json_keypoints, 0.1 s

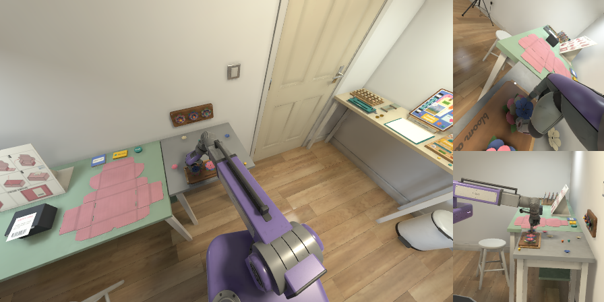R 549 273 49, 0 0 -100, -24 97 0, 21, tips 15 17 122, 15 70 123, 6 35 84, -8 31 77, -18 32 69. Base. Camera 32 160 816, 63 -10 -77, -15 -99 0
{"arm": {"points": [548.8, 273.0, 169.0, 553.8, 252.8, 49.1, 544.1, 292.4, 48.9], "thumb": [15.2, 16.6, 121.7], "index": [15.1, 69.7, 123.1], "middle": [6.3, 35.0, 84.2], "ring": [-8.4, 30.8, 76.6], "little": [-17.8, 32.0, 68.7]}, "base": [0.0, 0.0, 0.000]}

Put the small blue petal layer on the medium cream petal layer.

{"arm": {"points": [549.2, 273.0, 169.9, 554.3, 252.0, 50.0, 544.3, 293.1, 49.8], "thumb": [15.2, 15.4, 121.7], "index": [15.1, 70.8, 123.1], "middle": [6.3, 35.0, 84.1], "ring": [-8.4, 30.3, 76.1], "little": [-17.1, 32.2, 69.2]}, "base": [-0.2, -0.2, 0.000]}
